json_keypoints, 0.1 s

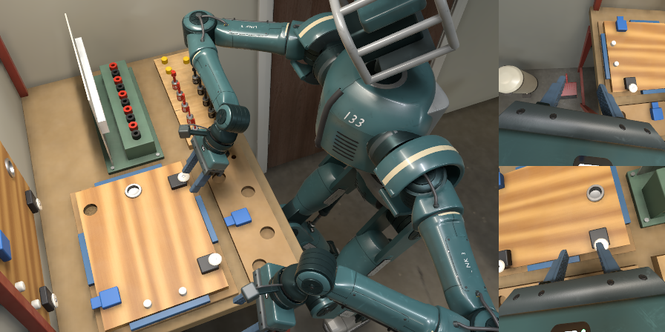R 455 -82 71, 56 0 -83, 0 -100 0, 53. L 470 319 151, 58 -15 -80, -26 -97 -1, 60. Base. Camera 576 644 1079, -21 -56 -80, -93 36 0
{"right": {"points": [388.3, -82.4, 171.0, 454.8, -46.0, 71.2, 454.9, -118.6, 71.2]}, "left": {"points": [400.5, 336.5, 247.3, 459.5, 280.4, 150.6, 480.2, 357.5, 151.4]}, "base": [0.0, 0.0, 0.000]}

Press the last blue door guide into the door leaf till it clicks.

{"right": {"points": [355.7, -42.2, 169.4, 424.6, -5.8, 71.2, 424.7, -78.4, 71.2]}, "left": {"points": [400.6, 336.3, 247.0, 459.7, 280.1, 150.3, 480.4, 357.3, 151.1]}}
